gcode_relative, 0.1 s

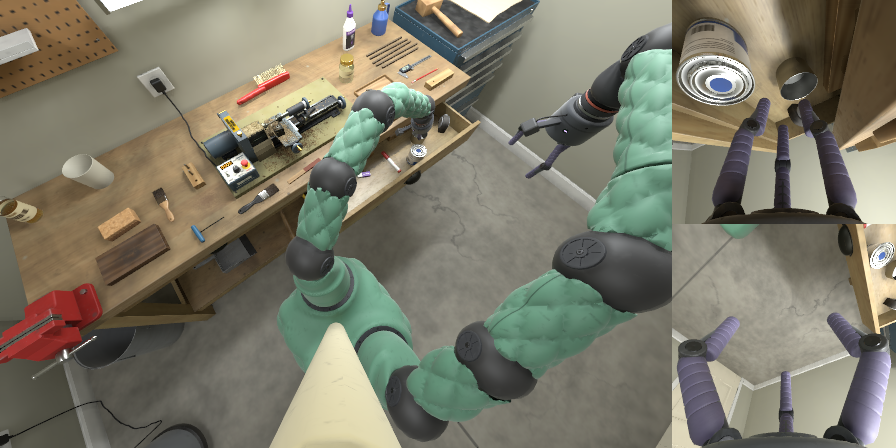R 611 33 438, 0 0 -100, 0 100 0, 102. L 761 404 118, 49 10 -87, -8 99 6, 39. Camera 11 47 904, 22 29 -93, 79 -61 0

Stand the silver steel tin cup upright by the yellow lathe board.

T2 G91 G1 X3.1 Y-0.3 Z-0.9
